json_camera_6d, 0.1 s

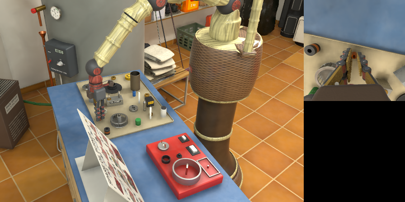R -270 75 1570, -2 82 57, -63 -45 63, 13. Base. Camera 997, 2 -82 -57
{"arm": {"position": [-0.270, 0.075, 1.570], "rotation": [-0.773, 0.348, -0.530, -0.634, -0.453, 0.627], "gripper": 0.013}, "base": [0.000, 0.000, 0.000]}

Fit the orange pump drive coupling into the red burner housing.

{"arm": {"position": [-0.269, 0.067, 1.564], "rotation": [-0.773, 0.348, -0.530, -0.634, -0.454, 0.627], "gripper": 0.007}, "base": [0.000, 0.000, 0.000]}
